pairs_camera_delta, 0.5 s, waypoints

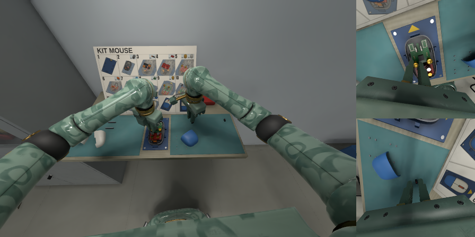R 62 -3 566, 0 63 77, -50 -67 55, 16. L -119 44 539, 0 63 78, 88 37 -30, 12. Base. Head -6 51. Camera 486, 0 -63 -77

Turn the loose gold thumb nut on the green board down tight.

R: position x=+2 y=+18 z=+23 | L: position x=+0 y=+0 z=-1 rotation rx=+0.0 ry=+0.0 rz=+0.1 grip=-12 | base forward=+0 left=+0 turn_left=+0.0
